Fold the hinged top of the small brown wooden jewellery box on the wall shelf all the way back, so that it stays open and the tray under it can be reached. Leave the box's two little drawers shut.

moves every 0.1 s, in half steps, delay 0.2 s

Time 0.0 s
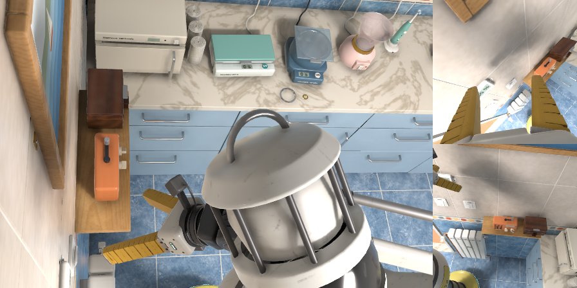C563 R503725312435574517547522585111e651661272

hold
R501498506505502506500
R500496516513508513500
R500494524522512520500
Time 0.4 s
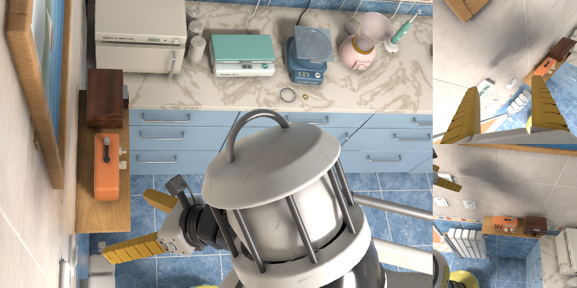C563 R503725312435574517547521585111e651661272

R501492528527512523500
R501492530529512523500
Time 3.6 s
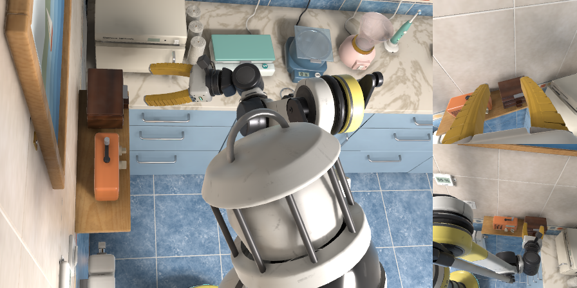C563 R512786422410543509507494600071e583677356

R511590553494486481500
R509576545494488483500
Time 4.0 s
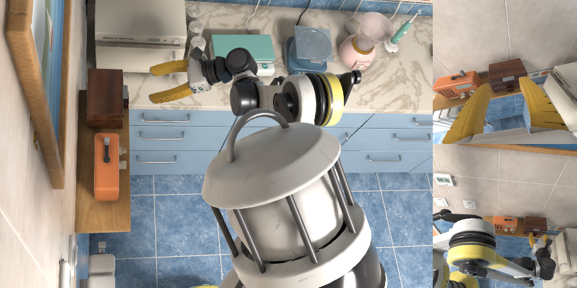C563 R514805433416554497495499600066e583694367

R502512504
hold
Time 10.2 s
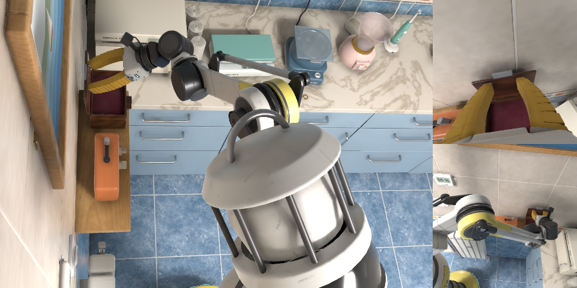C563 R472801432420559493492500600055e562698362

R490502499
R494502499
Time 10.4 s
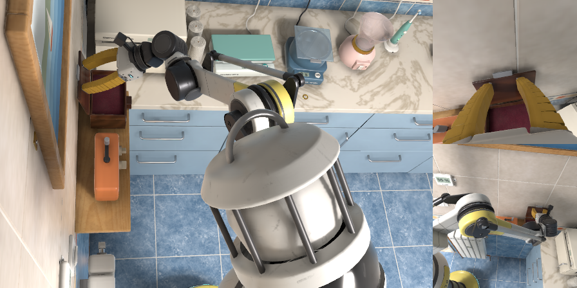C563 R469801432419559493492500600054e560699362

hold
hold
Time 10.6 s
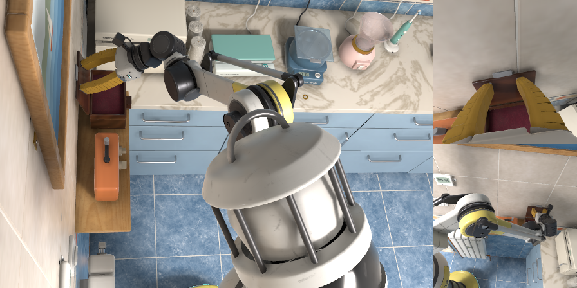C563 R468801432419559494492500600054e559700362

R508500501
R522498502500500500540
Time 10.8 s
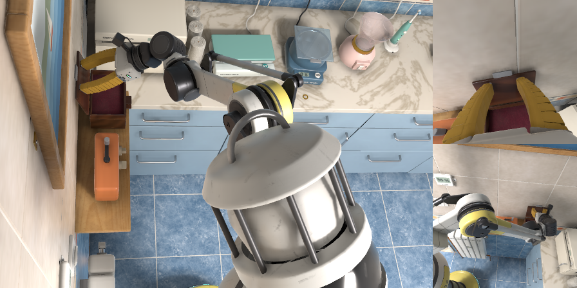C563 R468801432419559494492500600054e559700362

R545492503500500500540
R567486505500500500540
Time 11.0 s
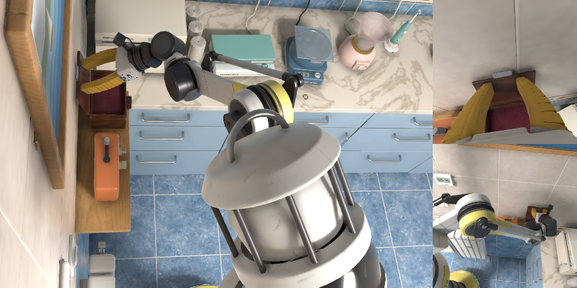C563 R469801432419559494492500600054e560700362

R585480507500500500540
R597476508500498500540
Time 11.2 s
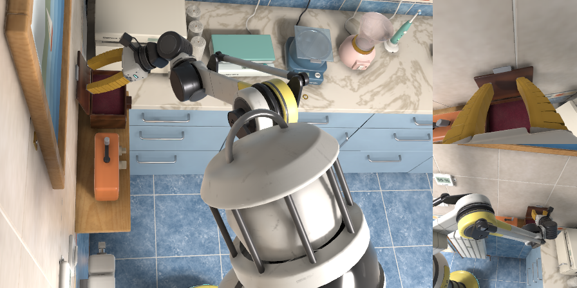C563 R474800432419559494492500600055e562698362

R597472508500498500540
R595472508500500498521
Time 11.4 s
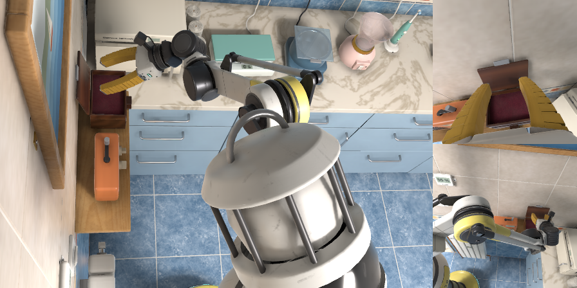C563 R483798433419558494493500600077e566695362

R589472509
R577474506
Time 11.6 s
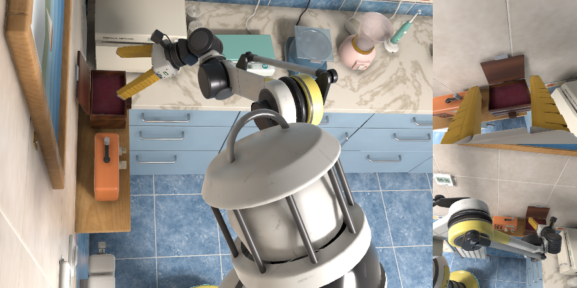C563 R493795434419558494492500600110e571692362

R555482504
R532490503
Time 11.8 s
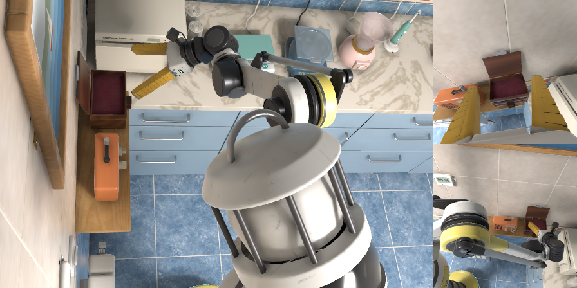C563 R502792435419559494493500600111e576688362

R514496503
hold
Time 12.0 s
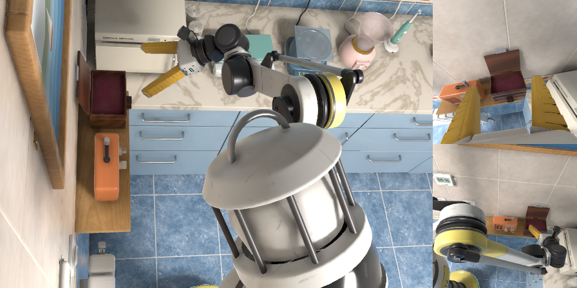C563 R508791435419559494492500600111e579686361

hold
hold
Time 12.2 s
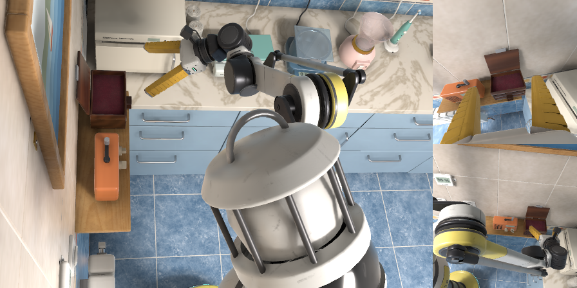C563 R509790435420559494492500600111e580685361

hold
hold
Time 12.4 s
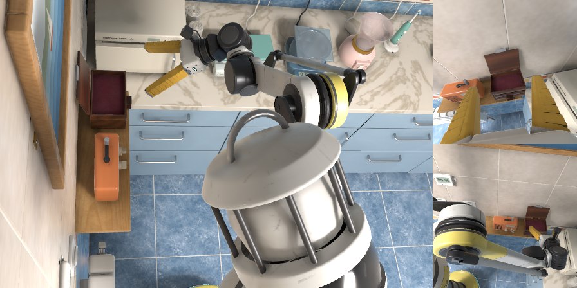C563 R509790435420559494492500600111e581685361

hold
hold
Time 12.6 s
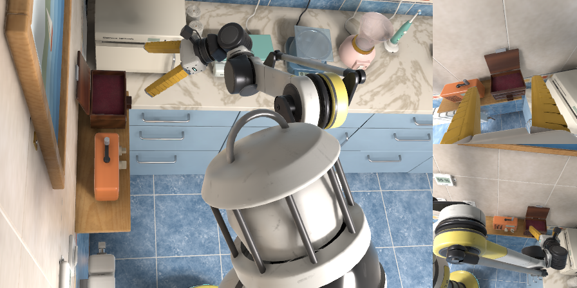C563 R509790435420559494492500600111e581685361

hold
hold
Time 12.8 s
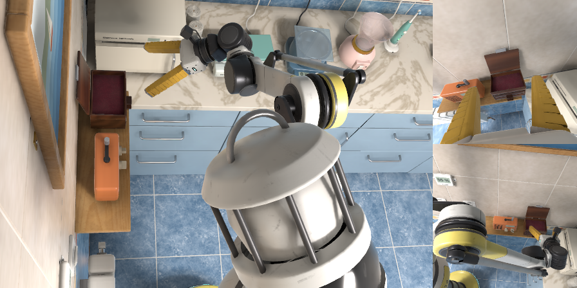C563 R509790435420559494492500600111e580685361

hold
hold
